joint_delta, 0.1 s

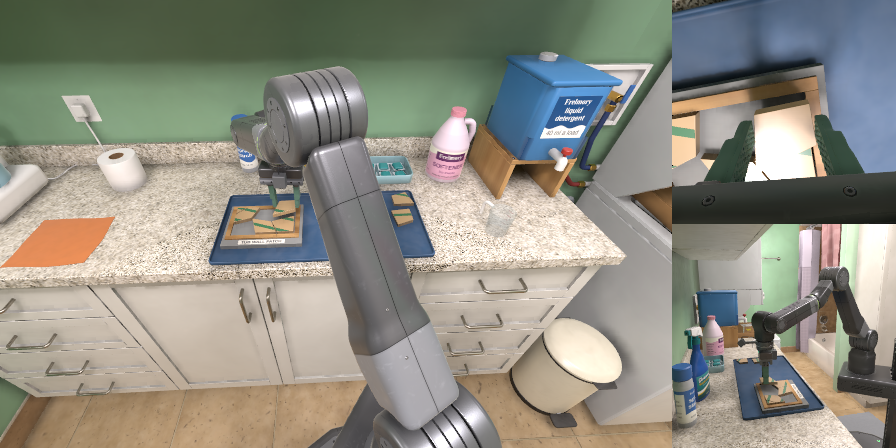R joints -64 50 57 0 73 34, 393 535 938, 0 0 -100, 51 -86 0, 51. Torso joints 418. Camera -99 49 1466, 62 41 -67, 55 -84 0

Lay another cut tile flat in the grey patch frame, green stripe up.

R497503502502494518490
